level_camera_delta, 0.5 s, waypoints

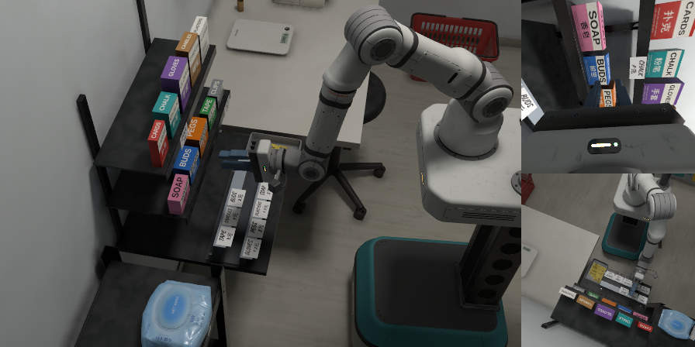R -89 1201 1070, -97 16 19, -15 -99 3, 26. Camera 1446, 0 76 65, 100 0 0

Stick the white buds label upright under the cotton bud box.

R580660541496500479500
